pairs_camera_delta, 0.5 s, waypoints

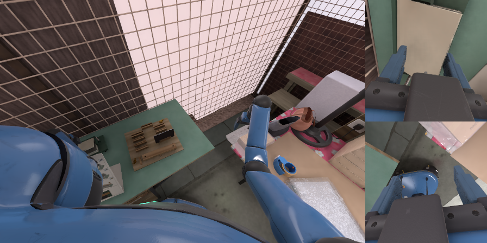R 369 46 806, 0 59 81, 97 19 -14, 94. L -668 171 872, -9 45 89, 51 79 -34, 67. Base. Camera 903, 0 -59 -81

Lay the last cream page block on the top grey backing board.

R: position x=+0 y=+0 z=+0 | L: position x=+3 y=+17 z=+17 rotation rx=-1.4 ry=+0.4 rz=-0.3 grip=-1 | base forward=+0 left=+0 turn_left=+0.0
